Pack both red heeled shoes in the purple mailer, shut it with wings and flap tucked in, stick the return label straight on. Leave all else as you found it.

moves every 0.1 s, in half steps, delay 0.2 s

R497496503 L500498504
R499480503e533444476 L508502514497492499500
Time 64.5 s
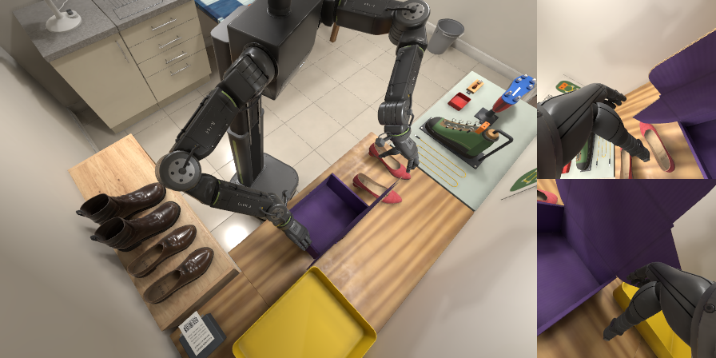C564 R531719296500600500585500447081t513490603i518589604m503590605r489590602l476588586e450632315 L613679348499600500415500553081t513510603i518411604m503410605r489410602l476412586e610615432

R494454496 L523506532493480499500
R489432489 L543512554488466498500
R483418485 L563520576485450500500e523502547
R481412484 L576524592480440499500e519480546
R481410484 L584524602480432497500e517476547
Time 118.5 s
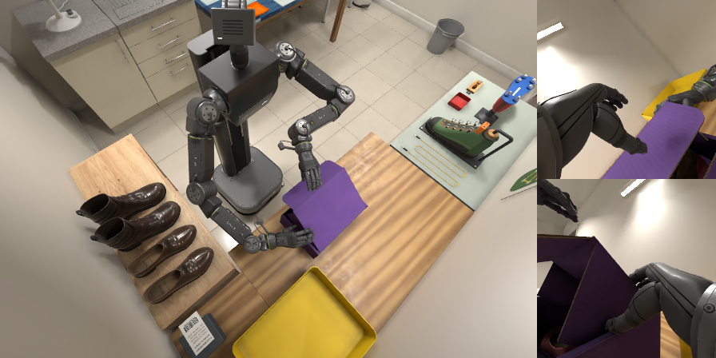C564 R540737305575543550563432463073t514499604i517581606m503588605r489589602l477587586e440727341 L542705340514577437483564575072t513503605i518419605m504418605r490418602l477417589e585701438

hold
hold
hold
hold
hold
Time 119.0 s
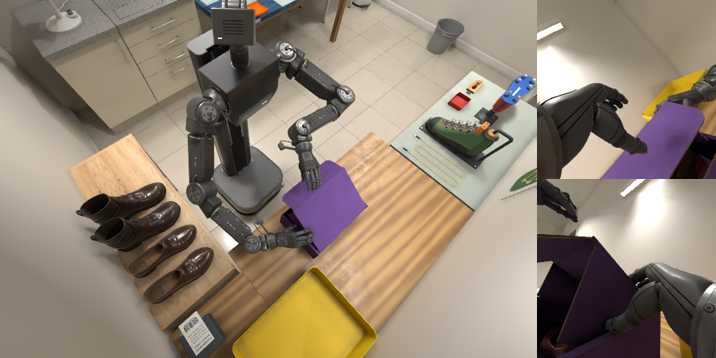C564 R540737305575543550563432463073t514499604i518581606m503588605r489589602l477587586e440727341 L542705340514577437483564575072t513503605i518419605m504418605r490418602l477417589e585701438

hold
hold
hold
Ri499494501
hold
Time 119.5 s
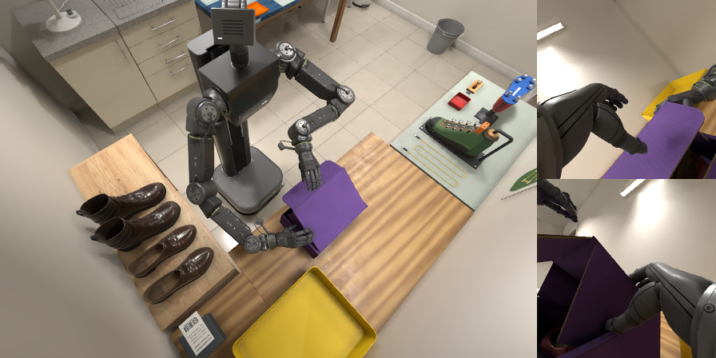C564 R540737305575543550563432463073t514499604i518581606m503588605r489589602l477587586e440727341 L542705340514577437483564575072t513503605i518419605m504418605r490418602l477417589e585701438

hold
hold
hold
hold
hold
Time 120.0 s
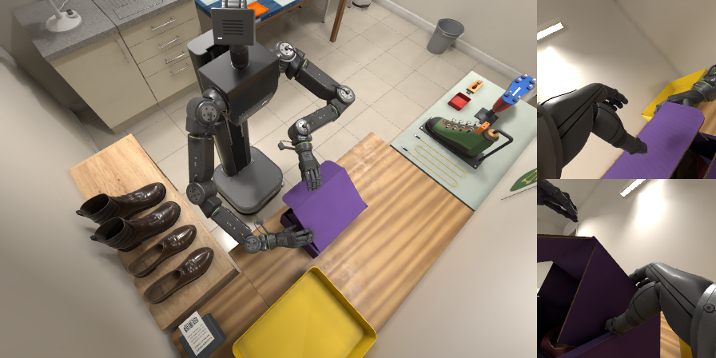C564 R540737305575543550563432463073t514499604i517581606m503588605r489589602l477587586e440727341 L542705340514577437483564575072t513503605i518419605m504418605r490418602l477417589e585701438

hold
hold
hold
hold
hold
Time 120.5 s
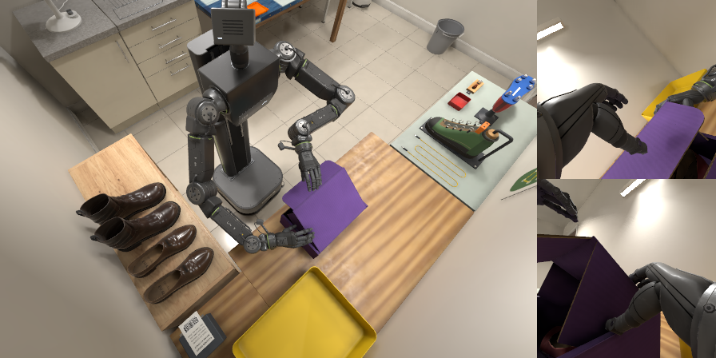C564 R540737305575543550563432463073t514499604i517581606m503588605r489589602l477587586e440727341 L542705340514577437483564575072t513503605i518419605m504418605r490418602l477417589e585701438

hold
hold
hold
hold
hold
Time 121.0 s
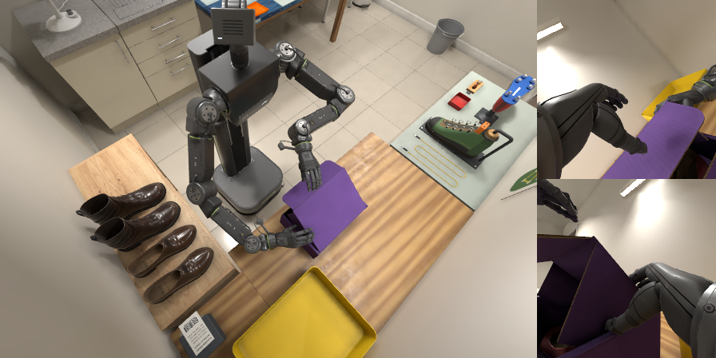C564 R540737305575543550563432463073t514499604i517581606m503588605r489589602l477587586e440727341 L542705340514577437483564575072t513503605i518419605m504418605r490418602l477417589e585701438

hold
hold
hold
hold
hold
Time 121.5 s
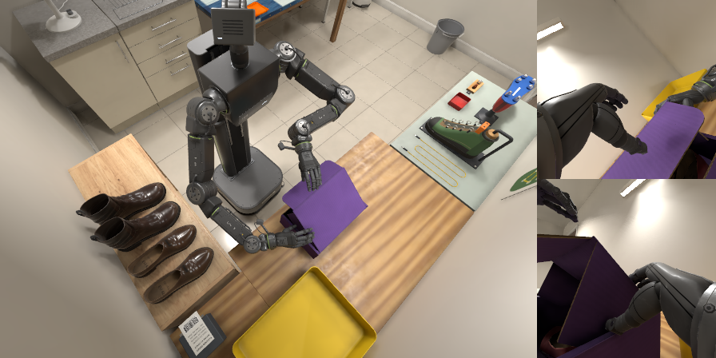C564 R540737305575543550563432463073t514499604i517581606m503588605r489589602l477587586e440727341 L542705340514577437483564575072t513503605i518419605m504418605r490418602l477417589e585701438

hold
hold
hold
hold
hold
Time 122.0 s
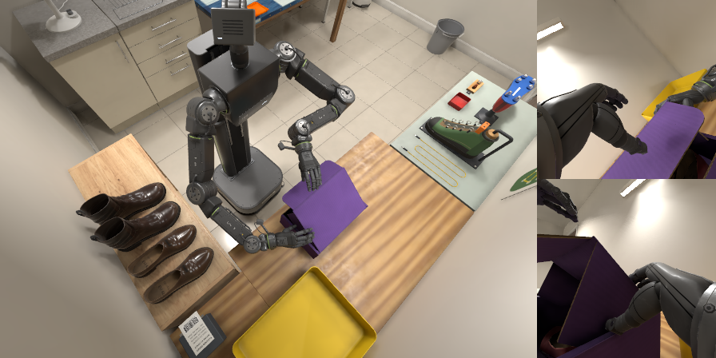C564 R540737305575543550563432463073t514499604i517581606m503588605r489589602l477587586e440727341 L542705340514577437483564575072t513503605i518419605m504418605r490418602l477417589e585701438

hold
hold
Ri500493501
hold
hold
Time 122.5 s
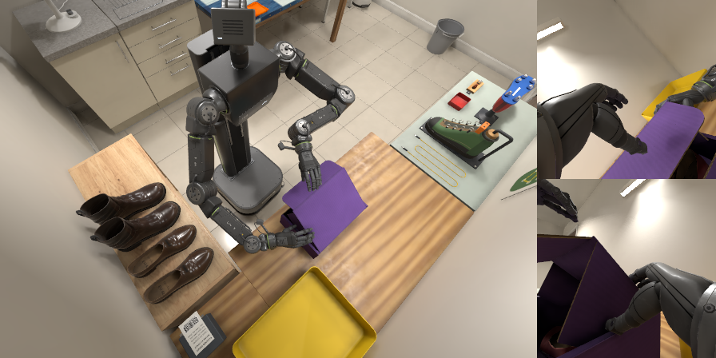C564 R540737305575543550563432463073t514499604i517581606m503588605r489589602l477587586e440727341 L542705340514577437483564575072t513503605i518419605m504418605r490418602l477417589e585701438

hold
hold
hold
hold
hold
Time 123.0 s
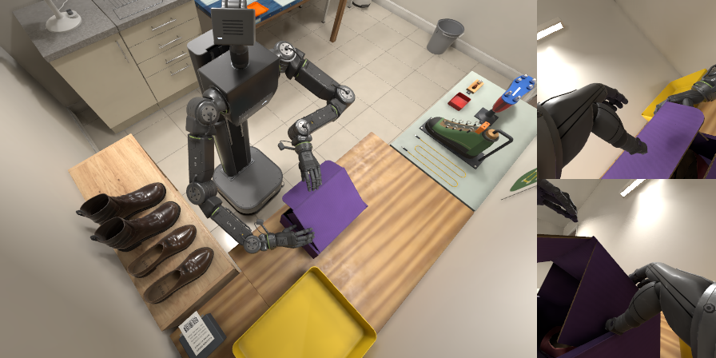C564 R540737305575543550563432463073t514499604i518580606m503588605r489589602l477587586e440727341 L542705340514577437483564575072t513503605i518419605m504418605r490418602l477417589e585701438

hold
hold
hold
hold
hold
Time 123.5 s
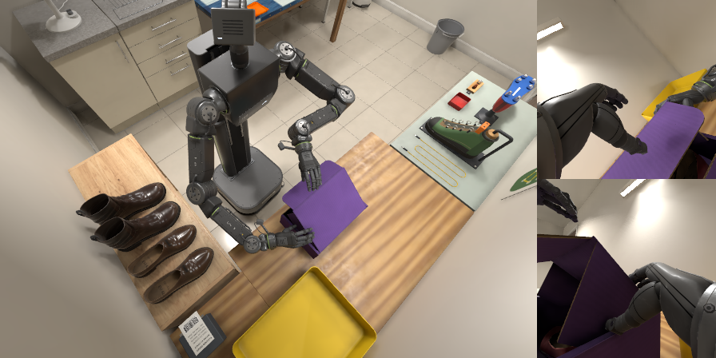C564 R540737305575543550563432463073t514499604i518580606m503588605r489589602l477587586e440727341 L542705340514577437483564575072t513503605i518419605m504418605r490418602l477417589e585701438

hold
R501498502
hold
Ri499494501
hold
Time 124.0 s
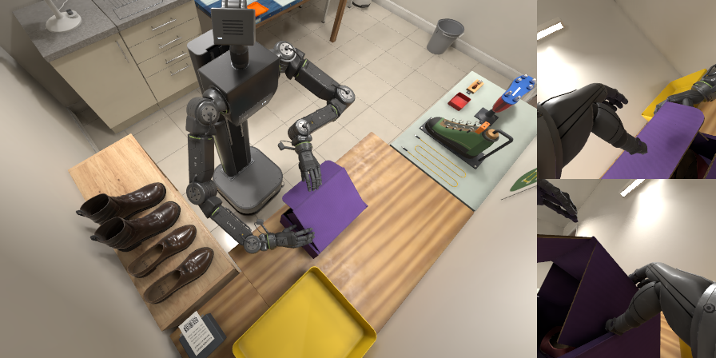C564 R540736305575543550563432463073t514498604i517580606m503588605r489589602l477587586e440727341 L542705340514577437483564575072t513503605i518419605m504418605r490418602l477417589e585701438

hold
R499498503i500494501
hold
Ri500495501
hold
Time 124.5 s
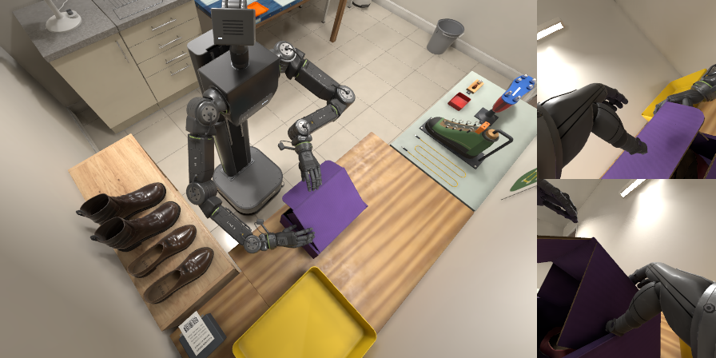C564 R540736305576543550563432463074t513497604i517579607m503588605r489589602l477587586e440727341 L542705340514577437483564575072t513503605i518419605m504418605r490418602l477417589e585701438

Rt497499500i500496501m500498500r500498500l500499500 L501504502
Rt497497499i500499500m500501500r500501500l500501499 L503520501
Ri501500500 L504534500
Ri501501499 L506542498
Rt498497499i501501499 L509544494
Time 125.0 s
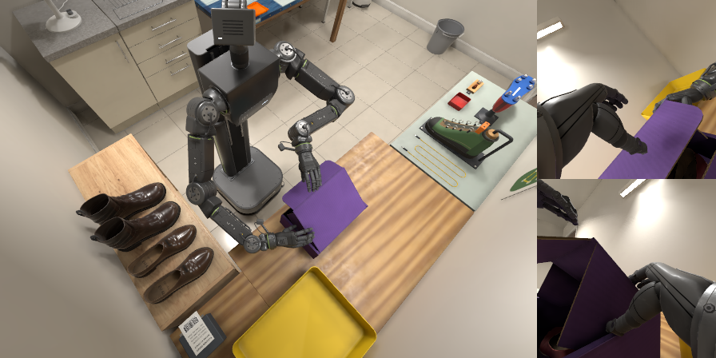C564 R540736305576543550563432463074t512497604i517580607m503589605r489590602l477587586e440727341 L542708339514577437483564575072t513503605i518419605m504418605r490418602l477417589e584702439

Ri500501499 L510542492
R501500502t498496499i500502500 L513542488
Ri500505499 L516540485e495516504
Rt499496499i500506499 L517538483497500499500e494514502
Ri500506498 L522534478495500498500t500501500e494514502
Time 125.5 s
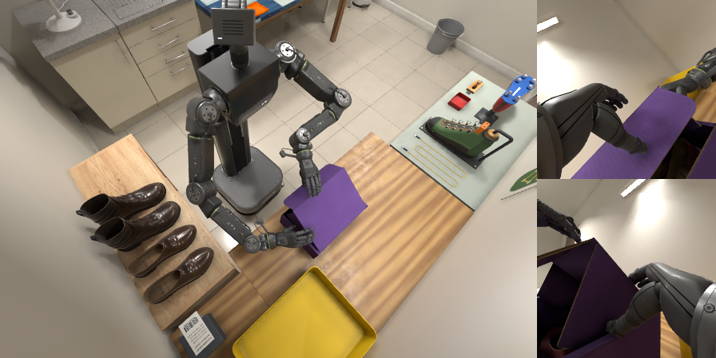C564 R540736305576543550563432463076t512497603i518583606m503589605r489590602l477588585e440727341 L545717337514577437483564575071t513502605i518419605m504418605r490418602l477417589e583707440

Ri500504499 L525528475493500499500e492514501
Rt500496500 L527524472t499500500
L525522475
L516528485503500501500t498498500
L505536496507500501500t497497500
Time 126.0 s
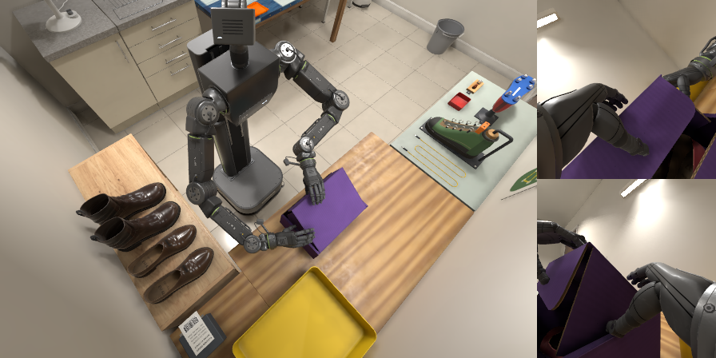C564 R540736305575543550563432463079t512497603i518589604m503589605r489590602l477588585e440726341 L549723332514575435484566573075t514506604i518419605m504418605r490418602l477417589e582710440

L499542503509500501500t497496500
Rt500496499 L495542504509500501500t497495500
Rt500496499 L497542503509500501500t497496500
L497542503509500501500t497496501e494508496
Rt501496499 L499544503507500501500e494508496
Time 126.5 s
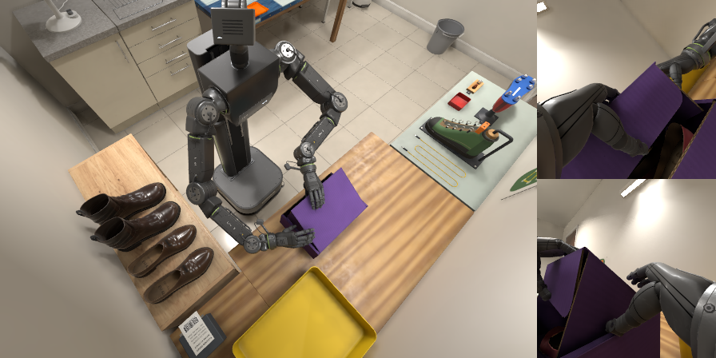C564 R540736305575543550563432463079t513498604i518589604m503589605r489590602l477588585e440726341 L549732331513579440483561577073t513503604i518417605m504418605r490418602l477417589e580712440

L495536504512500504500
L485516510521500504500
R501494502 L475500519528500506500i499505501
R501484502 L467492526526500505500t497494500m500502500
R496470500 L461494533t498494501i501507502
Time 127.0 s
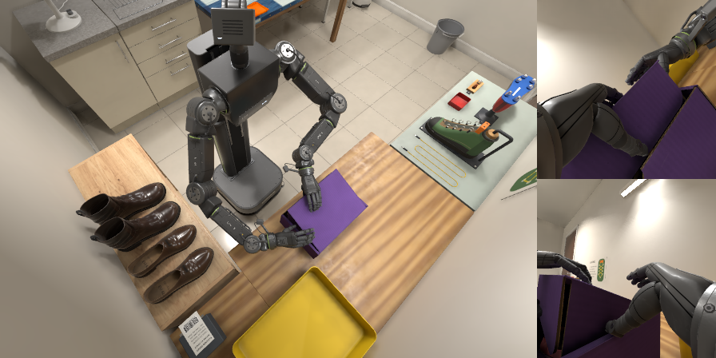C564 R540736305575543550563432463080t513496603i518589604m503589605r489590602l477588585e440726341 L547737333511586450481552583077t512505604i517414604m503416605r490418602l477417589e580710438

R487454494 L463502536502502499500m500504501
R477448486t501499501 L467514537495500498500t501501500i502507501
R464448475t499497501 L479530528491500499500t502503499i501507501m500503500
R455450475 L486540519491500499500e491530516
R450448488497498503500t499498500 L492548512493502499500t501502500
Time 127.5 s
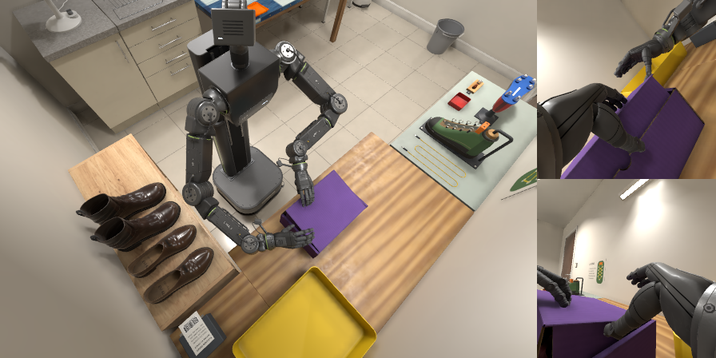C564 R536728302575543550563432463081t514492603i518589604m503589605r489590602l477588585e436723338 L540739339511587452481549585070t511501605i518418605m503419606r490418602l477417589e579713439

R453444512493494505500 L495550509493502499500
R461444537492492507500 L495548509493500499500
R469446558492492507500 L497542508493500499500
R473450567490492508500 L498528505
R474452569490490508500 L498502505497500497500m501500500
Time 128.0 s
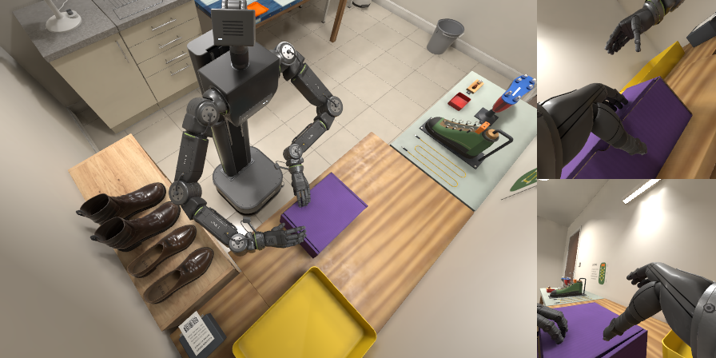C564 R527716305572548550567433468081t513490603i518589604m503589605r489590602l477588585e424716336 L539749341511584447481554582070t512503605i518420606m503419605r490418602l477417589e577720443

R474452569491490510500 L497466508493500494500i500502501
R475450568491490510500 L498434512490498491500e514478497
R474450571490490508500 L505412517487498490500i500498500m500499500
R474450571490490508500 L519406525487494488500i500497499
R474450571490490508500e462450502 L542410535487488488500i500497499
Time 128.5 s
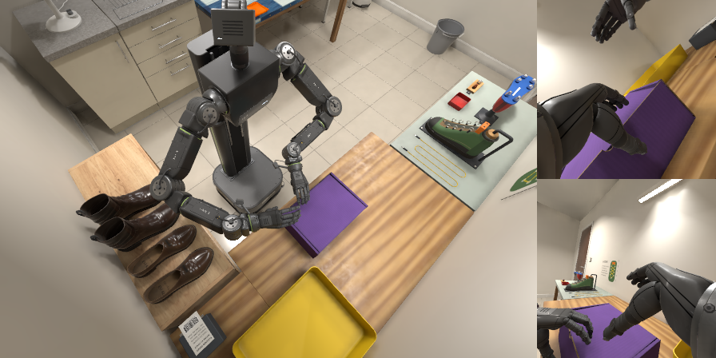C564 R521706319565557551573436477081t513490603i518589604m503589605r489590602l477588585e412705336 L539742342516581443484559579070t512503605i518422606m504419605r490418602l477417589e578718443

R479458560490492508500e470454501 L565416543488482487500
R486472540e484476502 L579420548489480489500
R495486519499496503500e496490500 L585422550489480489500
L587424551489478489500
R499500503 L576432545492480490500e530464544
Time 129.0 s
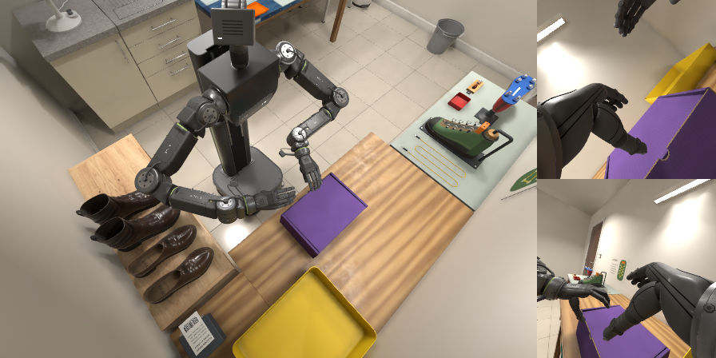C564 R517699330560562550577438485081t513490603i518589604m503589605r489590602l477588585e405696337 L552723351529574439480567571072t512503605i518419605m504418605r490418602l477417589e586711451

L549456530e519474527
Le509486512
hold
hold
hold
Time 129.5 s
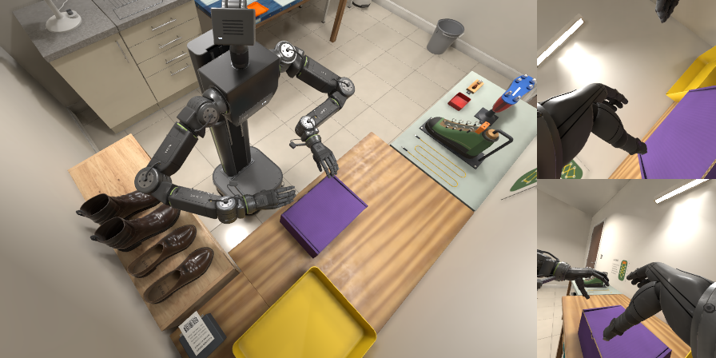C564 R517699330559562551578439485081t513490603i518589604m503589605r489590602l477588585e405696337 L563714356537570439477570567072t512503605i518419605m504418605r490418602l477417589e590706457

hold
hold
L498500505
hold
hold
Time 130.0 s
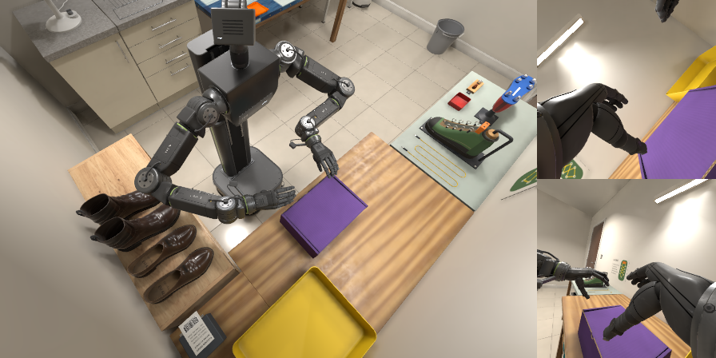C564 R517699330559562551578439485081t513490603i518589604m503589605r489590602l477588585e405696337 L563714356537570439477570567072t512503605i518419605m504418605r490418602l477417589e590707457

hold
hold
B500500497
B501500491
B503500483
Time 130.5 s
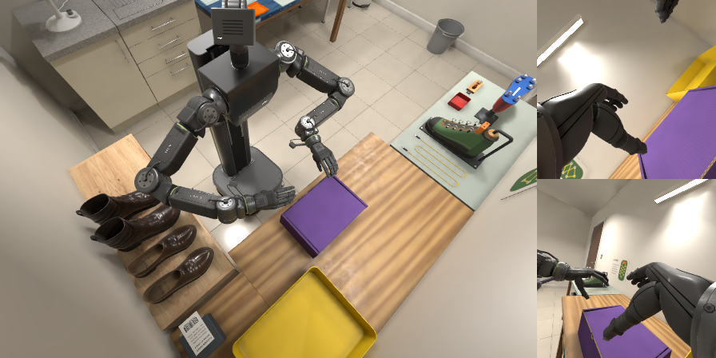C564 R517699330559562551577439485081t513490603i518589604m503589605r489590602l477588585e405696337 L562714356537570439477570567072t512503605i518419605m504418605r490418602l477417589e589707457

B504500475
B505500467
B506500460
B507500454
B508500447
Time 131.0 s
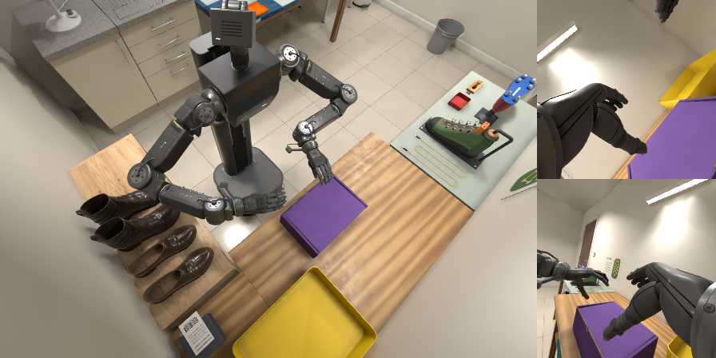C564 R506699324564562545575439477081t513490603i518589604m503589605r489590602l477588585e395696343 L554714345531570436485570569072t512503605i518419605m504418605r490418602l477417589e591707443

B509499441
B509499436
B510500432
B511500427
B511499424
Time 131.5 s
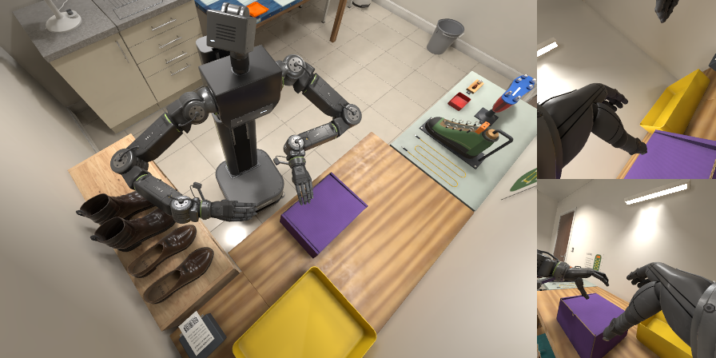C564 R479699315573562529568439460081t513490603i518589604m503589605r489590602l477588585e376696359 L531714325515570430501570571072t512503605i518419605m504418605r490418602l477417589e590707412

B511499421
B512499419
B512499418
B512499417
B512500417
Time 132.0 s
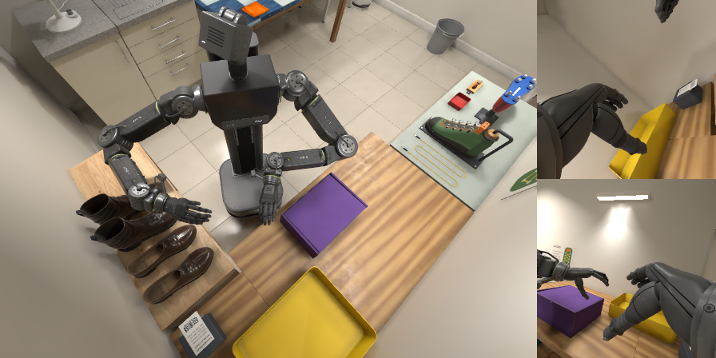C564 R443699314578562506553439441081t513490603i518589604m503589605r489590602l477588585e358696386 L495714308494570429522570568072t512503605i518419605m504418605r490418602l477417589e577707373

B512500419
B512499421
B512499423
B511499425
B510499429
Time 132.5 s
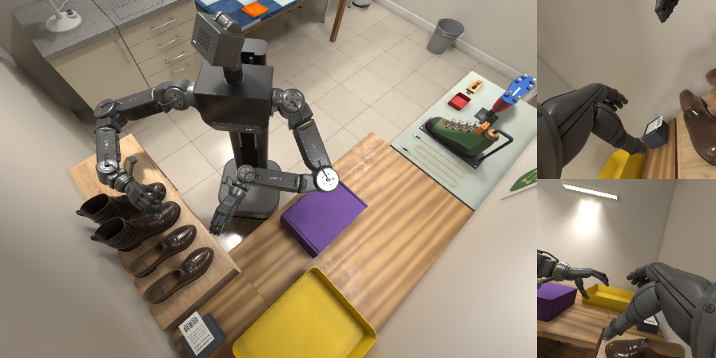C564 R407699324576562482533439428081t513490603i518589604m503589605r489590602l477588585e348696418 L455714302472570434542570558072t512503605i518419605m504418605r490418602l477417589e553707339

R503498503 B510500434
B509500440
B508500445
B507500451
B506500458
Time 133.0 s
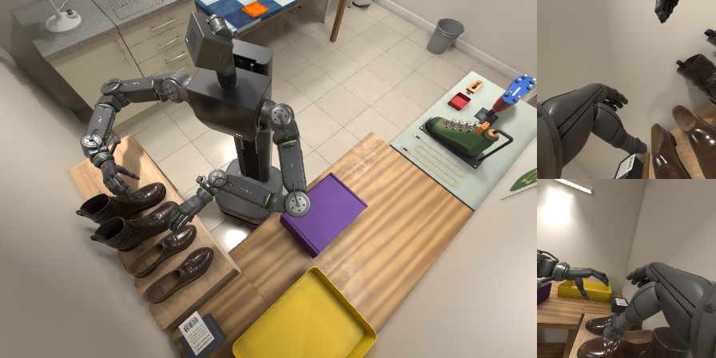C564 R382699339569562464514439422081t513490603i518589604m503589605r489590602l477588585e348696445 L424714306457570443554570546072t512503605i518419605m504418605r490418602l477417589e527707318

B505499465
B504500472
B503500479
B502500487
hold
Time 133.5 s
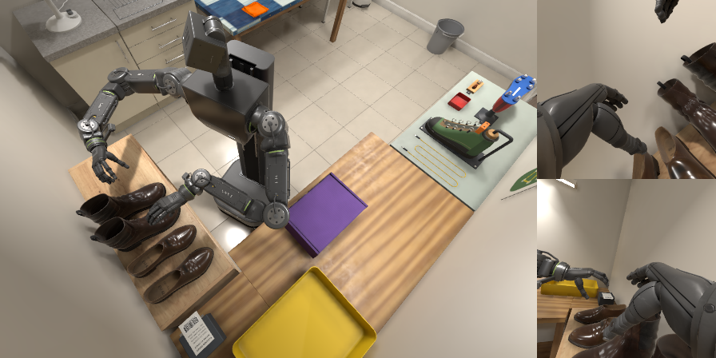C564 R371699349564562455504439421081t513490603i518589604m503589605r489590602l477588585e350696459 L408714311450570449560570539072t512503605i518419605m504418605r490418602l477417589e512707310

hold
hold
L504504500492514507500t500495500i500505500m500506500r500505500l500504502
L508512499484528515500t500489500i500511500m500512500r500510500l500509503
L526524490472544511500t500489500i500512500m500512500r500511500l500510503
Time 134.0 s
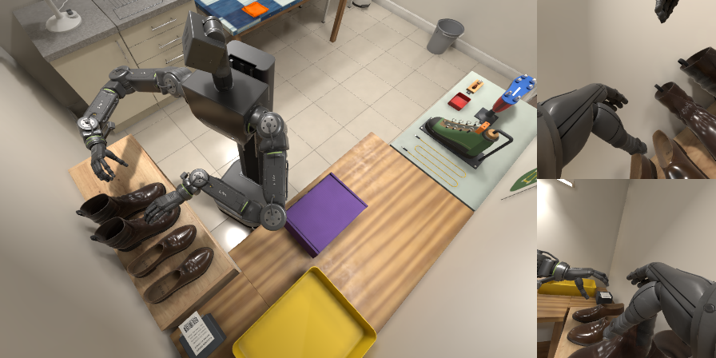C564 R370699350564562455504439421081t513490603i518589604m503589605r489590602l477588585e350696460 L407714312448569449560571536070t512502605i518420605m504419605r490419602l477418589e512707310

L546532480460556503500t500490500i500511500m499512500r500511500l500509501
L564538460446556489500t500491500i500505500m499505500r500510500l500506500
L575540440436552480500t500497500i500505500m500505500r500505500l500505500e611462518
L577538418429540472500t500497500r500503500l500504500e593472523
L572534406425532470500t500500499i500501500m500501500
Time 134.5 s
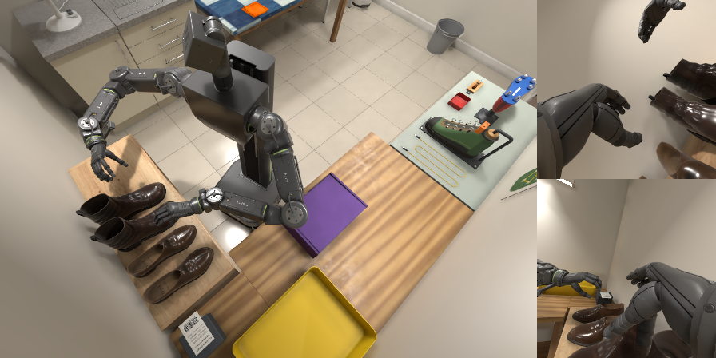C564 R370699350564562455504439421081t513490603i518589604m503589605r489590602l477588585e350696460 L415720306430554453565575489041t512487605i518434605m503434605r490435603l477432592e535703312

L562528406431522472500t501494499i500504500m500502500
L556526409438514473500t500499500i500501500m500501500
L554526409443508475500t500495500i500504500m500502500
L557520400436508476500t500501500i500499500m500499500
L557516389428510475500t500501500m500499500
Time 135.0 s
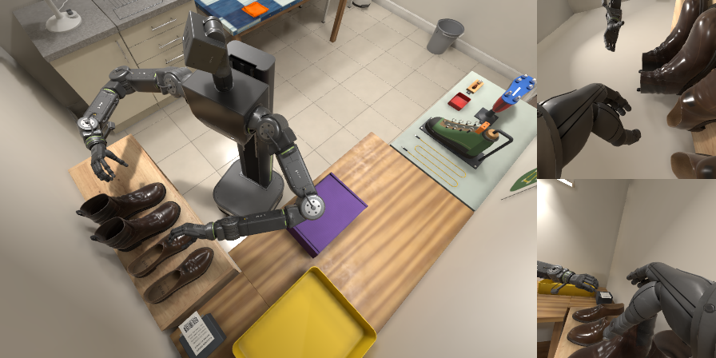C564 R370699350564562455504439421081t513490603i518589604m503589605r489590602l477588585e350696460 L428726286431542441572543446034t513484604i518438606m503437605r490435603l477434592e544715323

L554516382422510471500m500499500
L551518380420508467500
L547522386420506461500
L541526393421506458500
L533534405424504451500
